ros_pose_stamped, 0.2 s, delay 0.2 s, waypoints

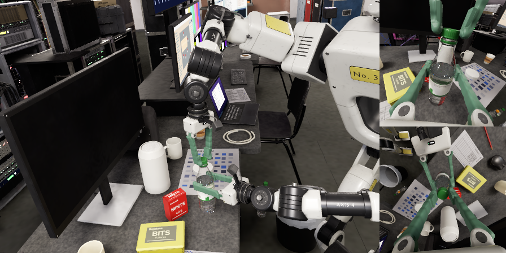R 607 -326 299, -1 0 -100, 99 16 -1, 30. L 607 -330 199, 21 -96 -18, -98 -21 0, 58. Camera 1073 339 833, -48 -75 -45, -81 58 -9
right_pose: {position: {x: 0.6067, y: -0.3259, z: 0.2987}, orientation: {x: -0.649, y: -0.761, z: 0.002, w: 0.003}}
right_gripper: {position: 0.0299}
left_pose: {position: {x: 0.6068, y: -0.3299, z: 0.1990}, orientation: {x: 0.597, y: -0.480, z: 0.500, w: 0.403}}
left_gripper: {position: 0.0579}

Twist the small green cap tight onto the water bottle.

right_pose: {position: {x: 0.6071, y: -0.3264, z: 0.2974}, orientation: {x: -0.798, y: -0.602, z: 0.001, w: -0.001}}
right_gripper: {position: 0.0000}
left_pose: {position: {x: 0.6069, y: -0.3302, z: 0.1999}, orientation: {x: 0.599, y: -0.479, z: 0.501, w: 0.402}}
left_gripper: {position: 0.0482}
